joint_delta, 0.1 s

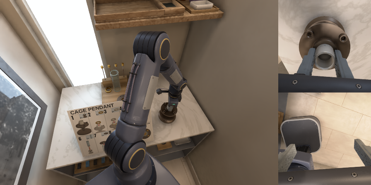R joints -24 -10 -25 110 -25 81 4, 313 -319 1112, 0 0 -100, 0 -100 0, 110. L joints 11 37 -8 103 -25 37 -41, 448 321 850, 0 0 -100, 69 72 0, 35. Torso joints 531. Base. Head 54 50. Camera 18 63 1541, 38 52 -77, 81 -59 0

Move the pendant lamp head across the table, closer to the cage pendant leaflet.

R500500500501500499500500 L500502500500499498501492 B500500500 E499500
